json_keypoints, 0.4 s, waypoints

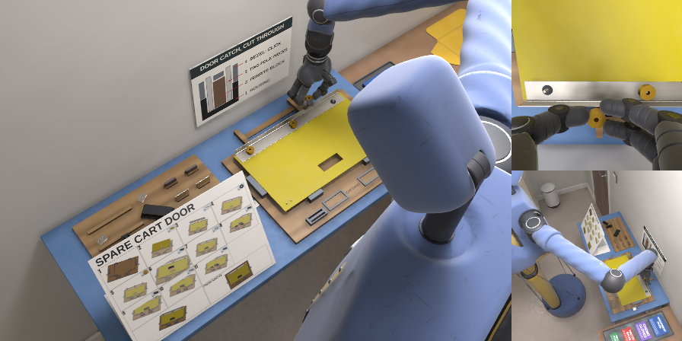R 630 -667 71, 2 0 -100, 30 95 1, 14, tips 0 -21 159, 15 13 159, -15 19 161. Base. Camera 17 407 1402, 36 -46 -81, -79 -62 1
{"arm": {"points": [628.5, -667.3, 191.0, 625.4, -683.4, 70.9, 635.5, -650.8, 71.1], "thumb": [0.0, -20.6, 159.3], "index": [15.2, 12.8, 158.8], "middle": [-15.2, 19.3, 160.8]}, "base": [0.0, 0.0, 0.000]}

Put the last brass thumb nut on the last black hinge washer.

{"arm": {"points": [612.2, -733.1, 183.0, 611.5, -743.3, 63.0, 616.6, -724.0, 63.0], "thumb": [0.0, -15.7, 156.7], "index": [15.2, 13.0, 159.0], "middle": [-15.2, 11.9, 157.3]}}
